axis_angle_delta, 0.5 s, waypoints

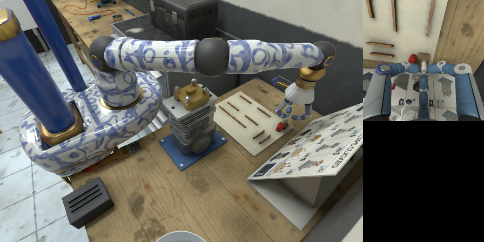R 550 -396 69, 0 0 -100, 93 -36 0, 20, tips 0 -18 133, 15 9 132, -16 9 132. Base. Camera -56 -618 622, 35 58 -73, 83 -56 -4

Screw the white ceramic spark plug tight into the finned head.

position: 0.0 0.0 -0.8; rotation: -0.21 -0.96 -0.21 0.1; gripper: 1.0; thumb: 0.0 0.6 -0.1; index: -0.4 -0.3 0.0; middle: 0.4 -0.3 0.0
base: 0.0 0.0 0.0
